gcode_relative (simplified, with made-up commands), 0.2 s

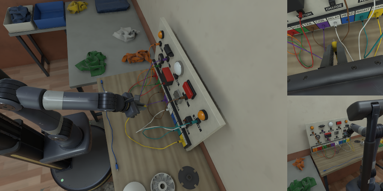R 513 -54 217, 70 9 -71, 12 -99 -1, 11. Base. Camera 394 -395 925, 17 49 -86, 96 -27 4

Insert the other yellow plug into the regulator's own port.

G91 G1 X37.8 Y1.3 Z-2.2 A-0.1 B0.2 C-4.7 S0.3
